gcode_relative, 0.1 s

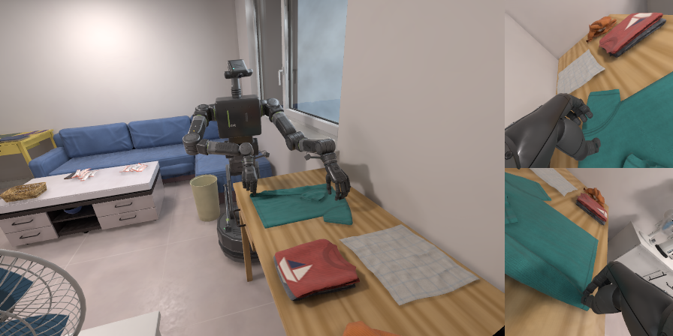R 543 27 793, 0 0 -100, 100 -1 0, 0, tips 15 40 125, 16 52 126, 6 43 67, -10 40 59, -21 39 54. L 705 372 827, 0 0 -100, -98 -21 0, 40, tips 15 -20 124, 21 -74 125, 4 -74 125, -12 -74 122, -28 -77 109. Base. Camera 1567 -45 1362, -92 7 -39, 10 99 -7

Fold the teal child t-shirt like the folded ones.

T1 G91 G1 X4.2 Y0.4 Z3.7
T1 M100 (middle) 0.0 0.0 -1.0
T1 M100 (little) -0.2 0.6 -1.1
T2 G91 G1 X0.0 Y0.0 Z0.0 A0.0 B0.0 C0.0 S39.6
